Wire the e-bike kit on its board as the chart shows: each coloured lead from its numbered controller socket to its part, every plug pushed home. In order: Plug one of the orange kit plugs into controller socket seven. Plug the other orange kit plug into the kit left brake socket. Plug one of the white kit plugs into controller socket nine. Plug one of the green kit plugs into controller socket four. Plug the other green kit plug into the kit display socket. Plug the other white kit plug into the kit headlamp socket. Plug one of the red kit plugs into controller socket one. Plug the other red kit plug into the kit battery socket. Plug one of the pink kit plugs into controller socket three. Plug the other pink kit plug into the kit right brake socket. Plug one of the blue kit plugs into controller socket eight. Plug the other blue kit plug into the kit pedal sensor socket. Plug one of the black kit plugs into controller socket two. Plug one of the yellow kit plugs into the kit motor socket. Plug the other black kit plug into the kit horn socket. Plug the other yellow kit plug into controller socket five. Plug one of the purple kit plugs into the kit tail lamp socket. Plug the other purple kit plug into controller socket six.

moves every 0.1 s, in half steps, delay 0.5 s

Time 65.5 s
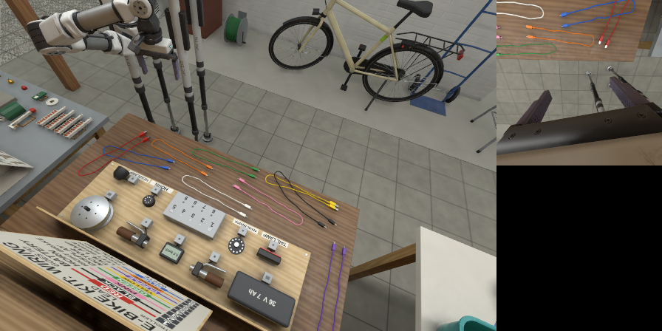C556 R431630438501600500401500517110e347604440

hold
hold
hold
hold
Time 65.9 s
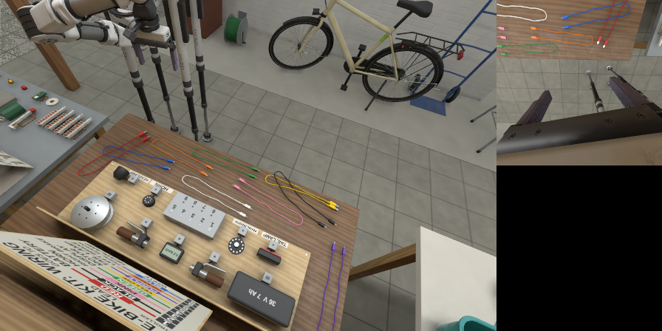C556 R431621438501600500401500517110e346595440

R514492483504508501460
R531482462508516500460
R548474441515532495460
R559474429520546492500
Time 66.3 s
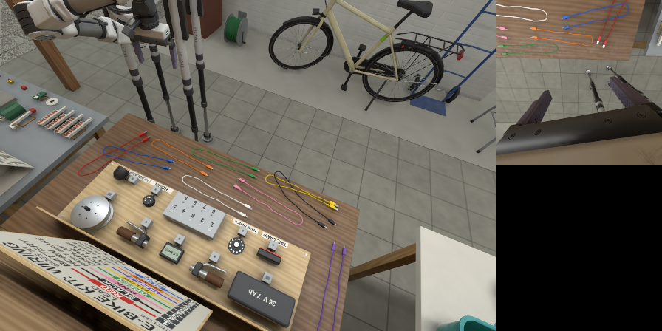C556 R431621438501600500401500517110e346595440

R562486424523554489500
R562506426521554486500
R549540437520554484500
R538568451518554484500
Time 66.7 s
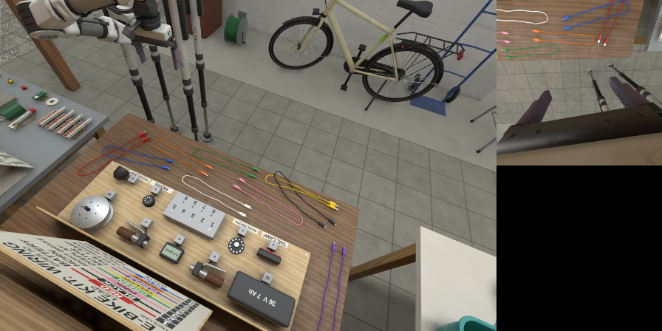C556 R436618431501600506404500527110e352593438

R527588463516556481460
R521592470517556477460
R518594475516554475460
R513596478512554474460
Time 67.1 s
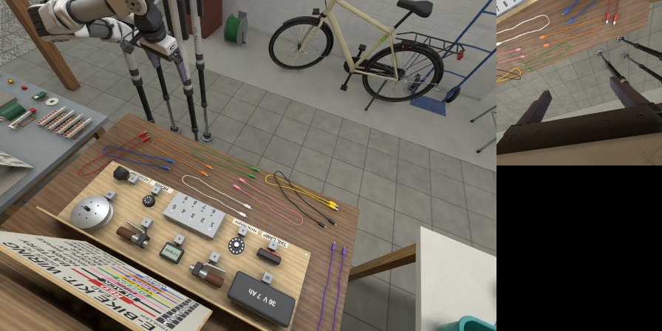C556 R448619417514597519420500560096e360595434

R513596480510554475469e429560515
R510596482508556473500e434552520
R510596482506554473500e435552525
R508598483502554472500e439552527
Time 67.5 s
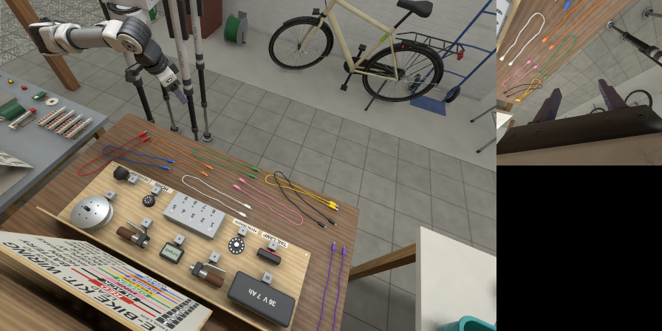C556 R453636410535591522448500586057e352607432

R508596483500554473500e449544526
R507594485498554473500
R507584487495550474500
R504576491495544478500e479506514
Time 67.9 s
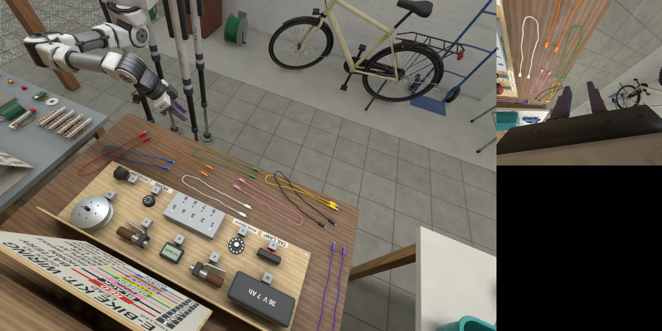C556 R456656406556582509484500599026e339618435

R505572495494540480500
R505576495492538480500
R508574493492536482500
R506566493493526486500
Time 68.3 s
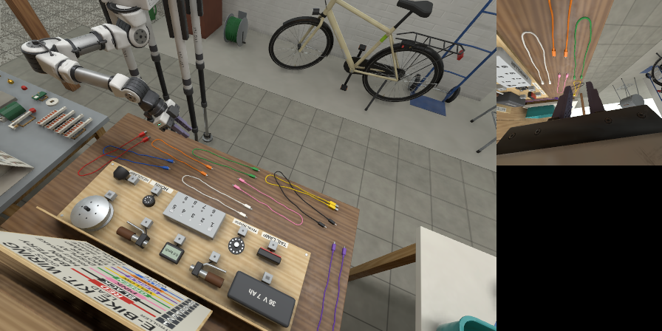C556 R457674402569571485521500598026e331625440

R505556497495514493500
R502534498
Re504508501
hold
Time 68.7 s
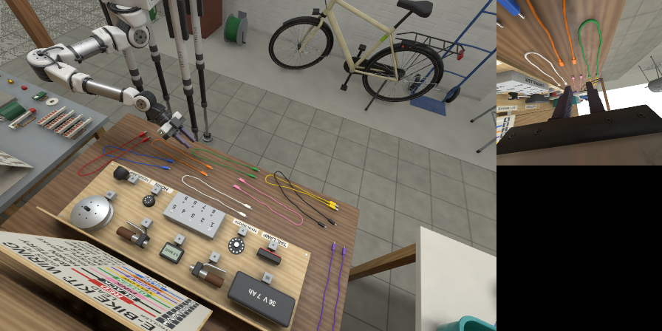C556 R458689401571560463546500589026e328643442

hold
hold
R517504489
R535508479500498500500
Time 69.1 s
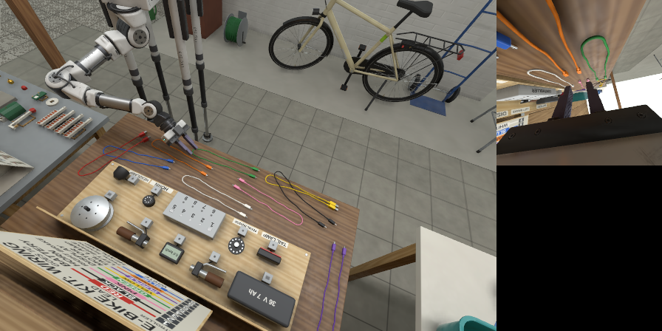C556 R459697400570557458552500586026e329656444

R558518468
R568528460500496500500e569510458
R563544465e565520467
R547556474e551528481
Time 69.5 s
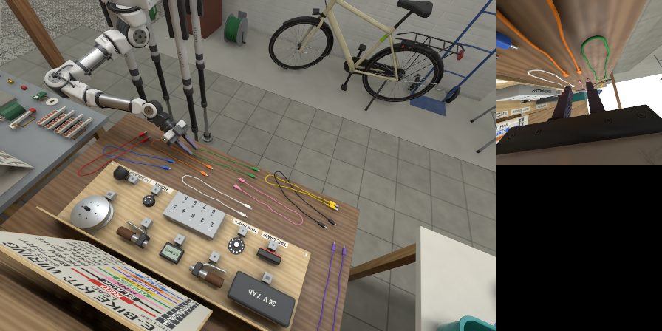C556 R460697400570557458552500586026e330656444

R525550487e530532496
R508536493e512524503
R500522500e503516505
R498518500e501512504
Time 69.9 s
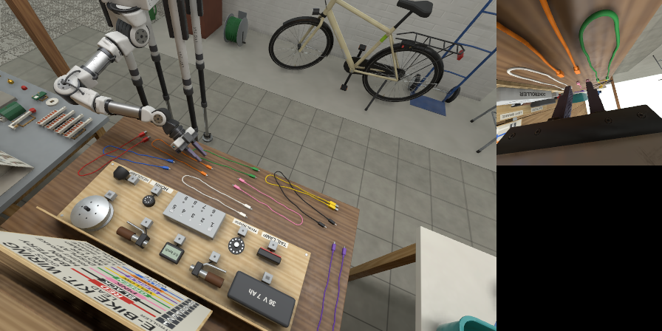C556 R472703393571557460550500587026e342658436

Re502506502
R500508500500500502500
hold
R500508500500500502474
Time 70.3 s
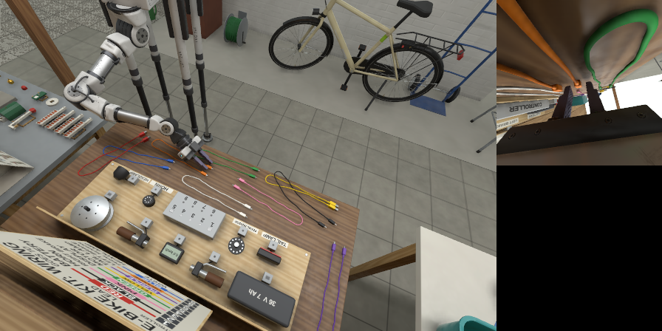C556 R475711391571557459550500587026e346663436

hold
hold
hold
hold
hold
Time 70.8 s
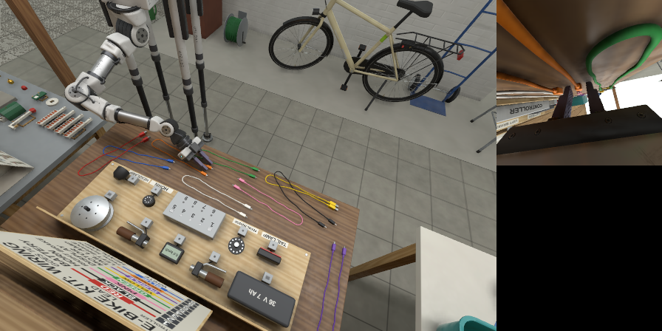C556 R475711391571557459550500587026e346664436

hold
hold
R500480492500500502500
R501454488501496504500
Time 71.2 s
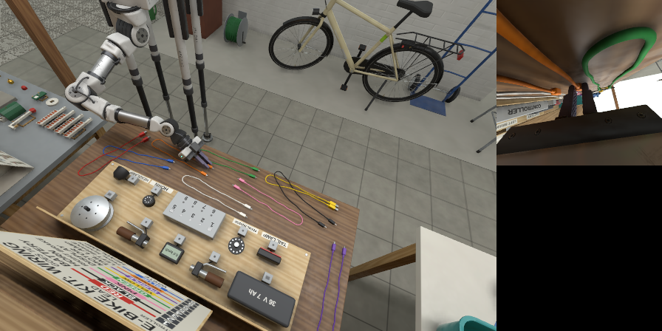C556 R476711392572556460549499587011e346664436

R503440484504484511500e510402465
R501448476508474520500e523374460
R501454467511470525500e534376465
R502458464510466529500e547406472
R503462468509462533500e554444477
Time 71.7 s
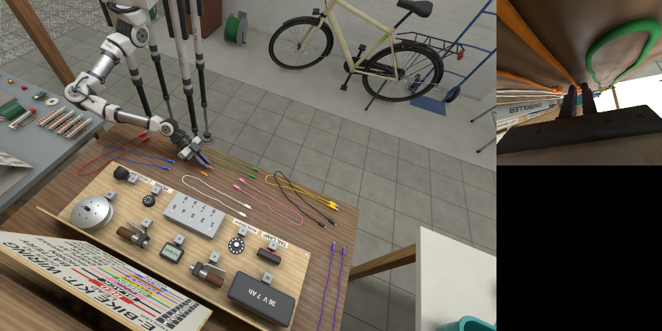C556 R476707390572557460548500587011e346660435

R503464468509456535500
R503466468506454536500
R503466466502454537500
R504468464500454539500
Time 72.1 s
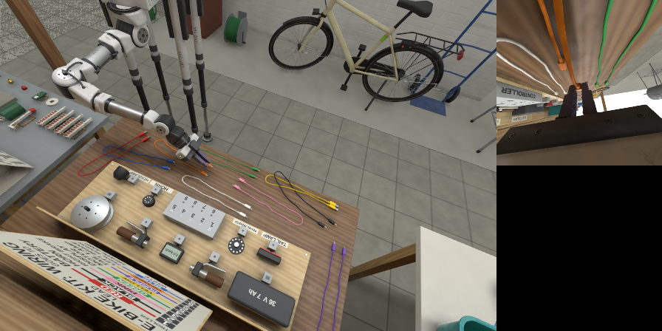C556 R476698385567570478530501595011e352638428

R502470462495454540500
R499474459491454539500
R499480457487454538500
R498484454485454538500
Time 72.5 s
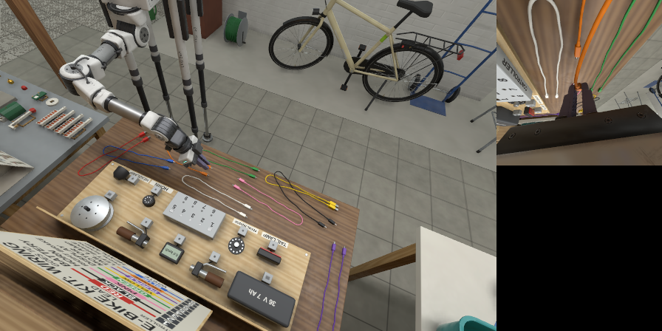C556 R477691378552586500499500600011e368632423

R498488452484454537500
R497490450480454534500
R497492450476454534500
R495496450473454531500
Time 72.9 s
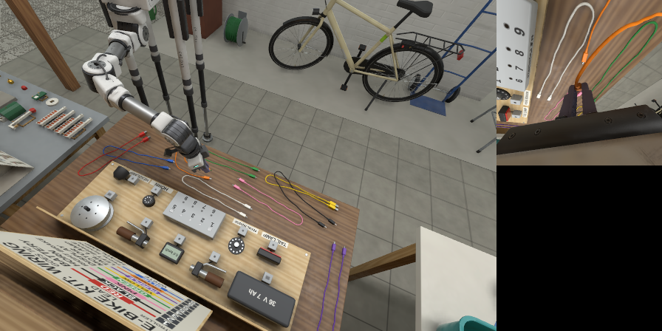C556 R477686371526596509467500594011e390626422

R495498450471454530500
R494500445469454528500
R494500445468454526500
R494504445467454521500
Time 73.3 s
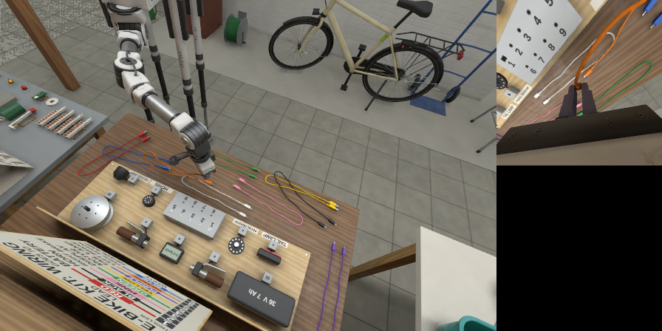C556 R477684362502600502439500579011e413625427

R493506447465454519500
R493508447464454515500
R495516448467456511500
R496528452470462508500
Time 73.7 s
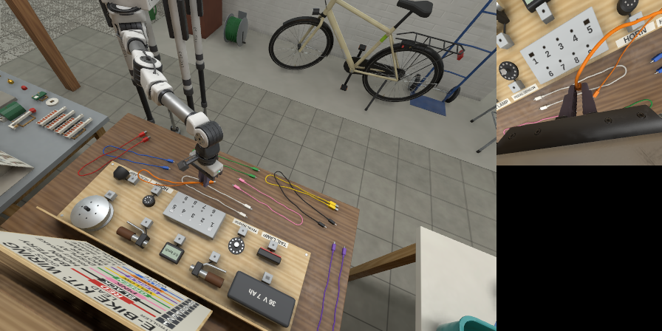C556 R476683352486597480417500556011e422625430

R497542467480474506500
R498546481489488502500
R499532494
R500514498
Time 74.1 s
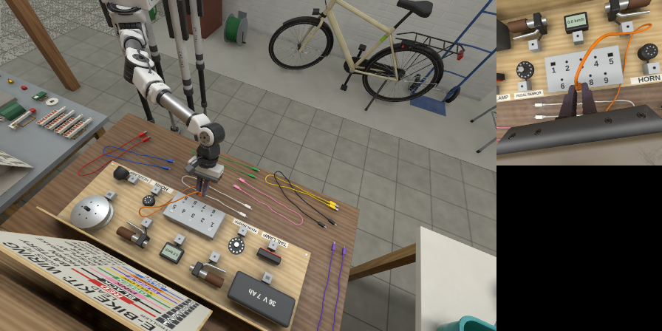C556 R474685341487587453404500527011e413622427

hold
hold
hold
R505508507502500498500
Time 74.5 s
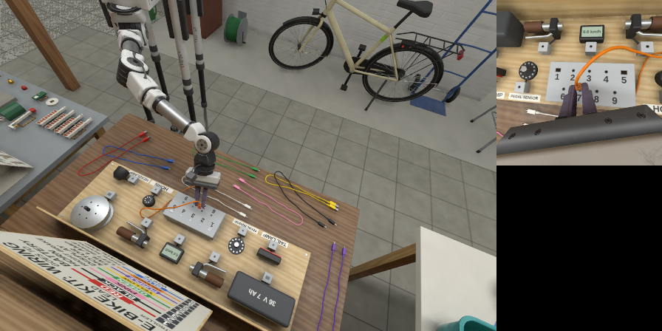C556 R474693336491582443401500516011e411626426

R510516512502502498500
R508520508502502498500
R502514498
R498510491
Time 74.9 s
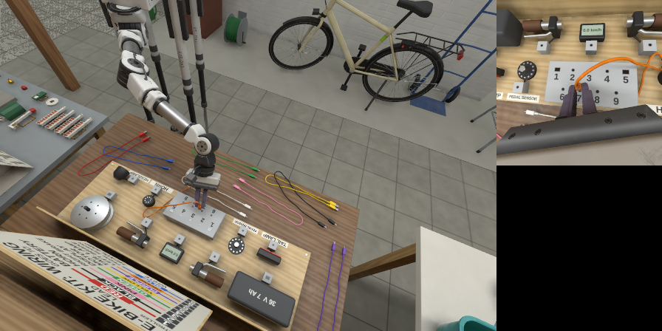C556 R474693336491582443401500516011e411626426

R498506491
R499506494
R499506494
R500508498
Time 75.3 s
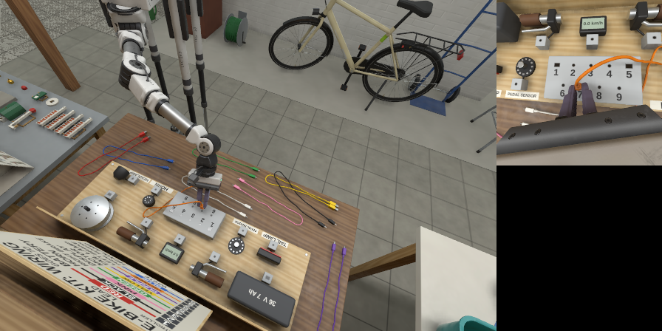C556 R475696337491583445401501517011e412628426

R500512502
R500514502
R499516504
hold
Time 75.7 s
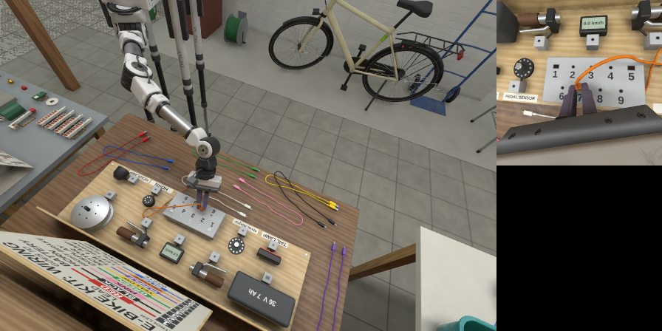C556 R475698336491583445401501517011e413629426

hold
hold
hold
R500514500
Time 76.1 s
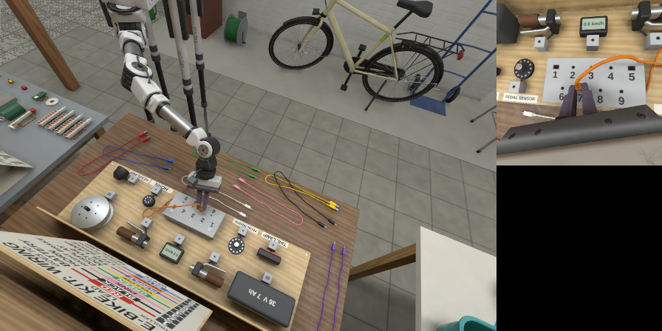C556 R475698336491582443401501517011e413629426

R500518500
R500524500
R500528500
R500528500
hold
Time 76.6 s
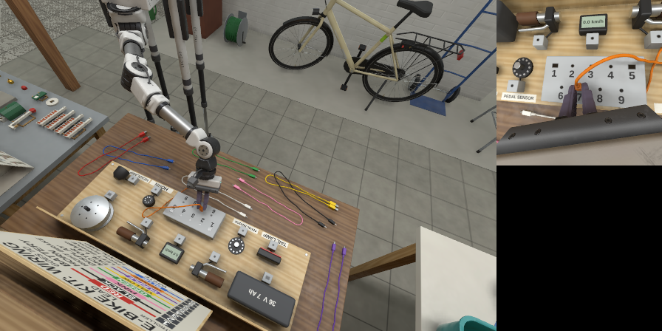C556 R475698336491582444401501517011e412629426

hold
R500512500
R502504500504500499510
R502502500504500499508
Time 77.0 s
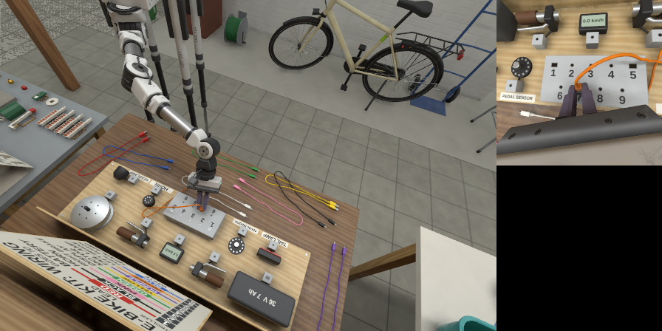C556 R475700337491582443401501517011e413630426

hold
hold
hold
hold
R499496504
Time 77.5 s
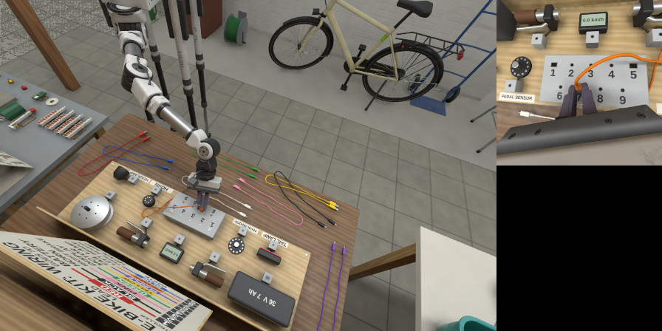C556 R475700336491583444402501517011e413630426

R501476513498500502500
R503448523495500503500
R504410530
R504384530
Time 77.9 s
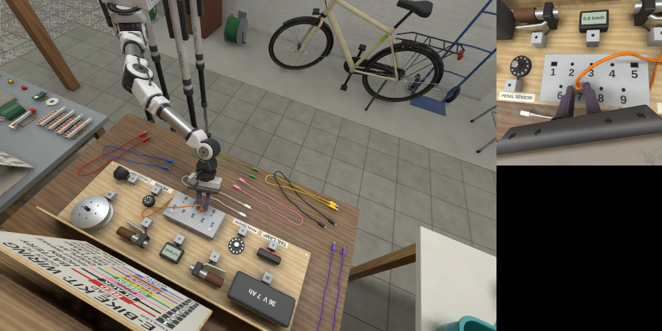C556 R475700337491583445401501517019e413630426

R503376523
R503384515502500500508
R501406506
R500432502
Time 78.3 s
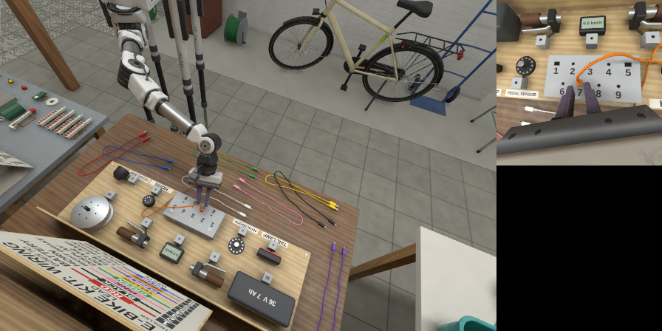C556 R476691340490582443401500517019e409622426

R500464500
hold
hold
hold
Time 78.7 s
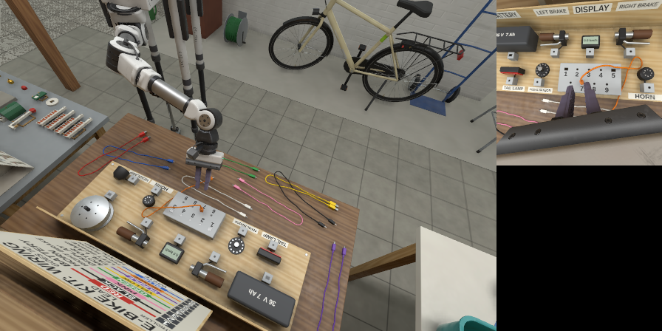C556 R476668344491582443401500517019e407610427

hold
hold
R500500500 B500501500
B501504499
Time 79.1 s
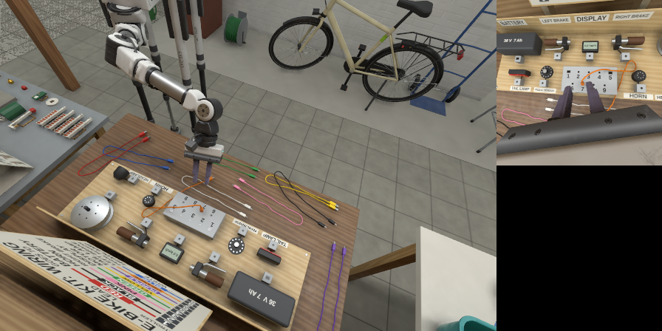C556 R476663344490582444401500517027e407608428

B502508497
B503512496
B503516494
B504521493
R500500500 B505525491
B506529491
B507532489
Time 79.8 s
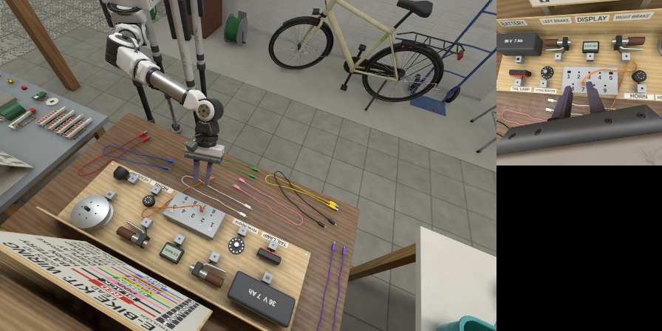C556 R477663343490582444401500517027e409608427

B507535488
B508538487
B509540487
B509542486
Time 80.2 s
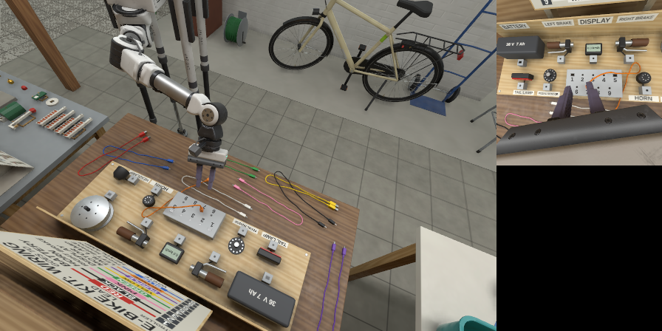C556 R481663338489582444402500519027e414608423

B510544485
B510546484
B510547484
B510548484
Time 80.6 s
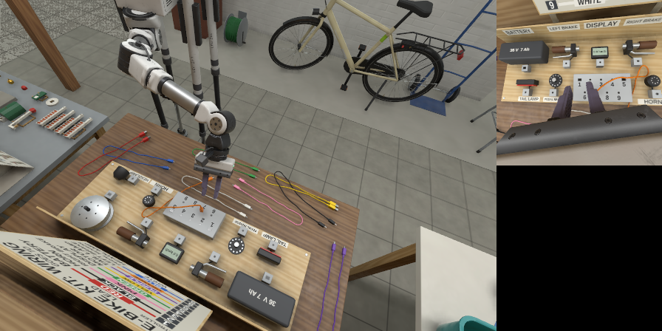C556 R486663330487582444403500523027e423608417

B510548484
B511548484
B510547484
B510546484
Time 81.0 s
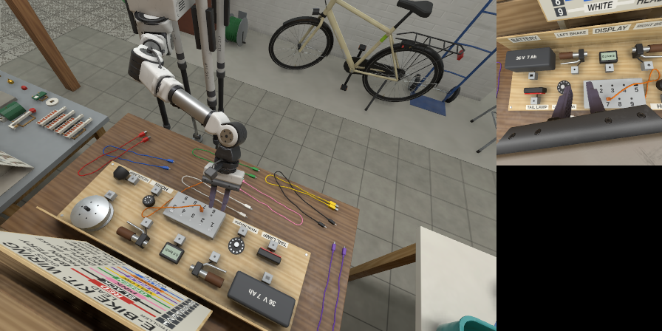C556 R493663319485582445404500527027e434608409

B510545484
B510543485
B509541486
B508539487
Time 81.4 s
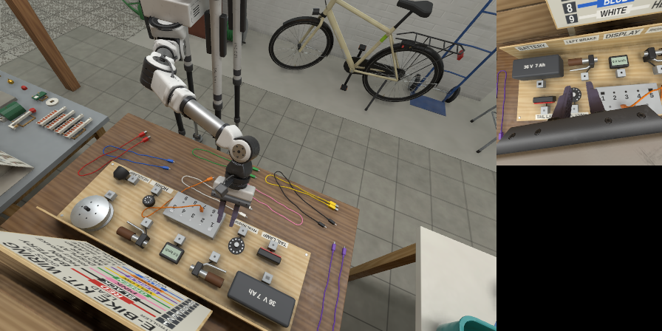C556 R500663307482582446405500531027e445608400

B507536488
B507533489
B506529490
B505526491
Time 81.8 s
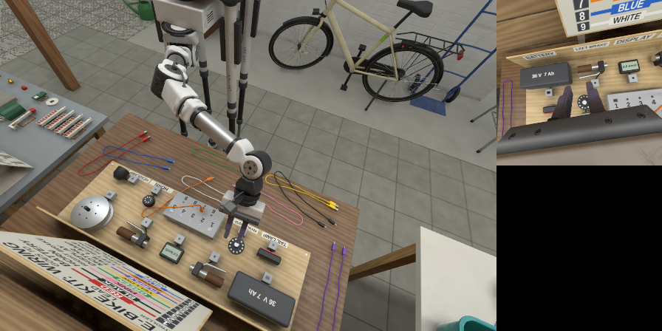C556 R505663296480582446406500535027e454608391

B504522493
B504518494
B503513496
B502509497
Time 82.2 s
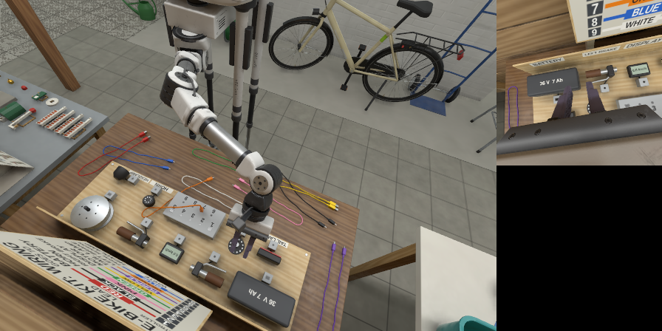C556 R510663287478582447408500538027e461608384

B501505498
hold
hold
hold
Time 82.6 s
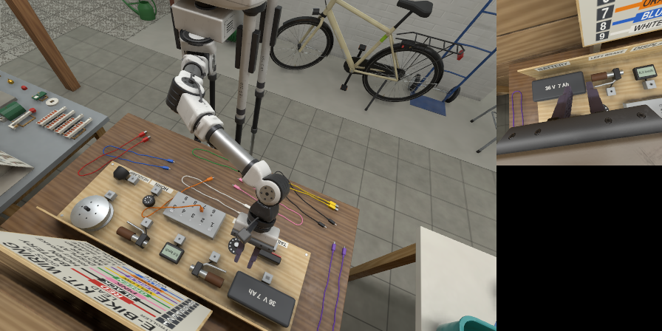C556 R512663282477582448408500540027e465608380

hold
R499500504
R487494522507504497500
R473488547514508493500
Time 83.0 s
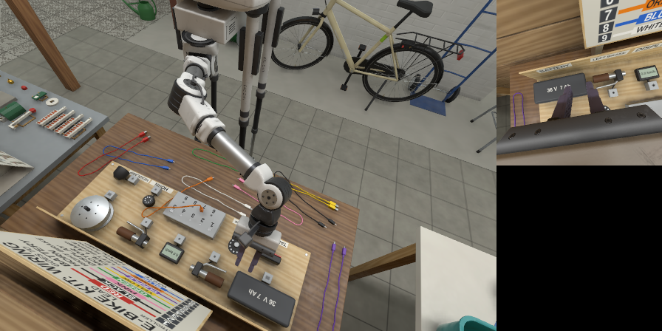C556 R512663281477582448409500540027e466608379

R454480576528516486500
R445478598539524480500
R439478609545528473500e411492513
R438482613546528469500e400504517
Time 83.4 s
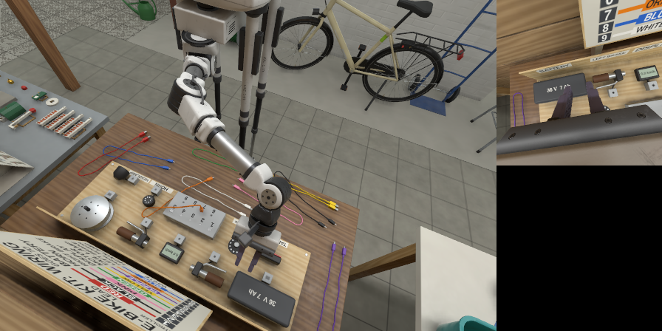C556 R512663281477582448409500540027e464607380

R436488613546528467500
R436490611544528467500
R438492611543530464500
R436494611541530462500
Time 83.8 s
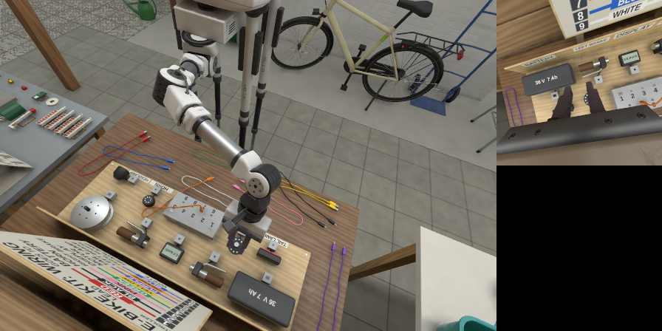C556 R503659297481593468414500551027e449602383

R436496613540528460500
R436498613538528459500
R436498611534528456500
R434498610533528454500
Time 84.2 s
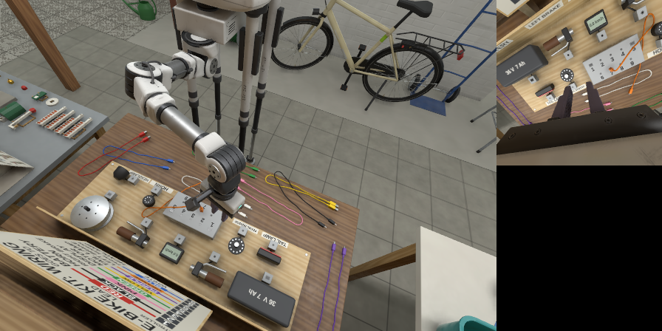C556 R491656319500600498425501567027e428603389

R435508608531528454500
R438524603529528453500e402584618
R448556585524524456500
R461586565519520461500
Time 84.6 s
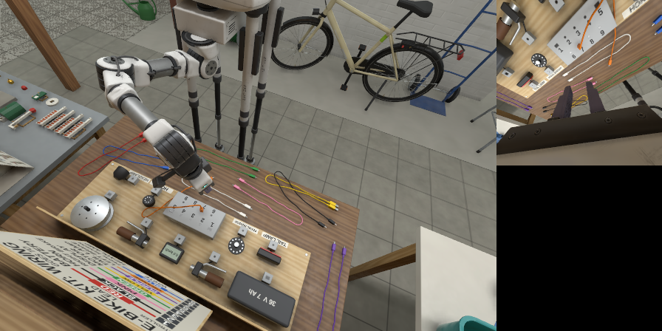C556 R478654341528594520440501580027e403611403

R477614538511512476500
R490626516
R499624504e502558511
R500614502
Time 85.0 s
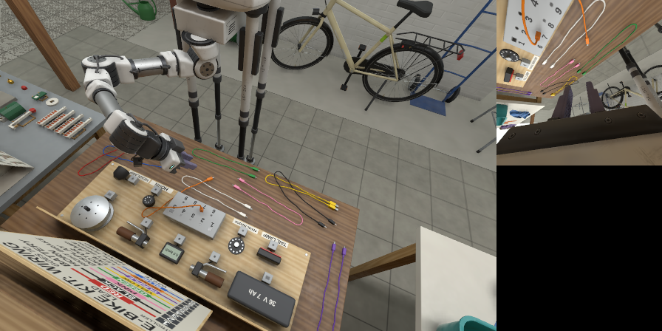C556 R465657362559575528457501590027e384627426

R498592502
R500568500
R500536500
hold
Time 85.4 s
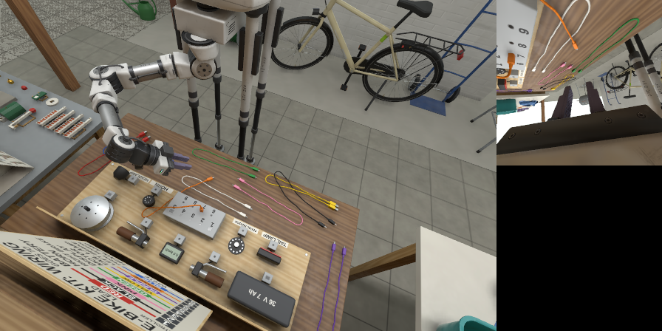C556 R461680369572564528464500593027e380645435

hold
hold
hold
R517504506500496502500
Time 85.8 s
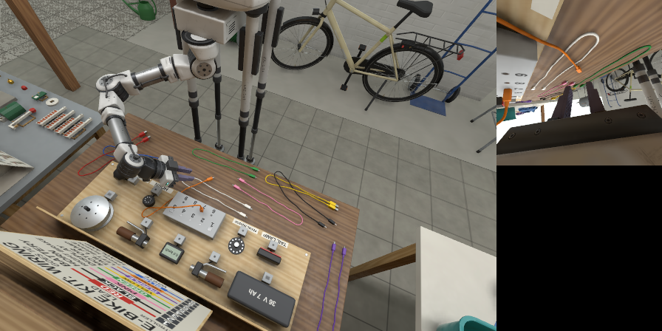C556 R461697369572564528464500593027e382652435

R536508514499492506500
R560518524496486507500
R572526528496482509500
R564544526496484507500
R545552520496490507500
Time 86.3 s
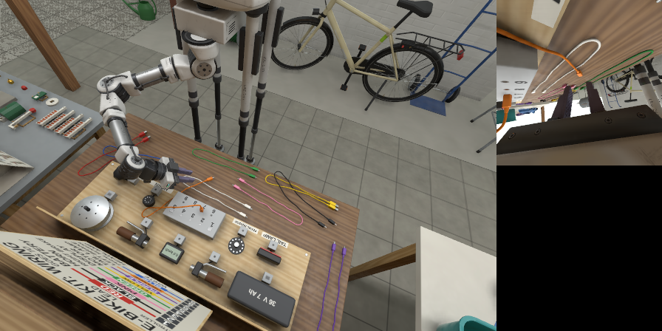C556 R461697369571564528464500593027e382652435

R524548511497494503500
R509532504
R502522500
R500516500
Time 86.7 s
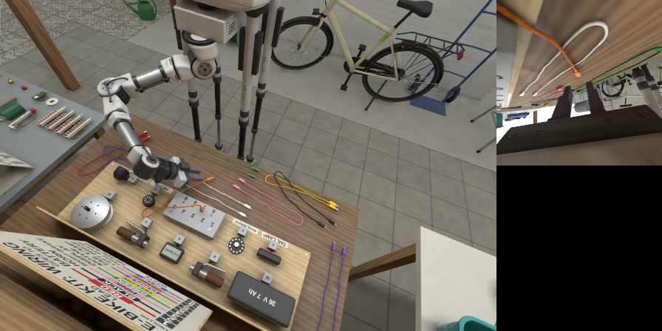C556 R473701374564569533454500589027e385652428

R498510500
R498504500
hold
R498504500500500500473
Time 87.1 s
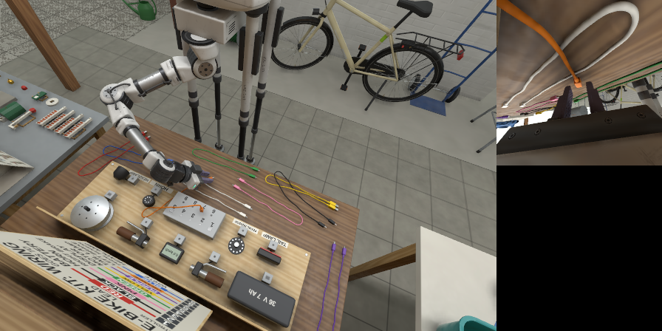C556 R478710375562571535451500587027e386656426

hold
hold
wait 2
R498504500500500502500
hold
